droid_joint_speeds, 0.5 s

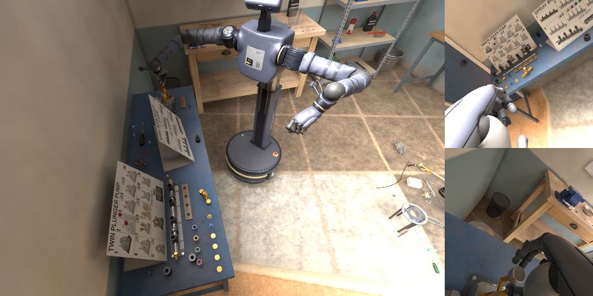R joints 65 74 -78 81 63 -107 142, 410 -605 963, 0 0 -100, -72 -70 0, 30, tips 15 24 124, 23 70 126, 6 70 125, -10 41 65, -21 39 59. L joints 110 100 -93 109 104 -71 -19, 419 461 1154, 0 0 -100, -88 48 0, 23, tips 17 -21 106, 16 -73 108, 6 -44 74, -10 -40 66, -21 -39 60. Torso joints 772. Base. Camera 1127 666 1860, -46 -44 -77, -66 75 -4

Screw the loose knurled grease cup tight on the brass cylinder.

[-0.17, 0.51, -0.07, 0.71, -0.49, 0.97, -1.16, 0.69, 0.000, 0.000, 0.000, 0.000, 0.000, 0.000, 0.000, 0.000, 0.000, 0.000, 0.000, 0.000, 0.000, 0.000, 0.000, 0.00, 0.00, 0.00, 0.00, 0.00, 0.00, 0.00, 0.76, 0.000, 0.000, 0.000, 0.000, 0.000, 0.000, 0.000, 0.000, 0.000, 0.000, 0.000, 0.000, 0.000, 0.000, 0.000, 0.000, 0.000, 0.000, 0.000]
